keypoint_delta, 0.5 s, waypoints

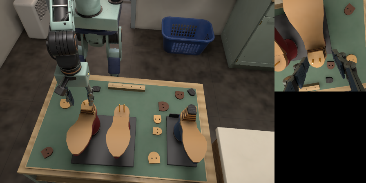R -182 673 427, 0 100 -2, -100 0 -2, 59. Base. Camera 932, 4 82 58, 100 -5 0

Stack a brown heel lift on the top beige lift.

R399533454511497506514498446 B500500500
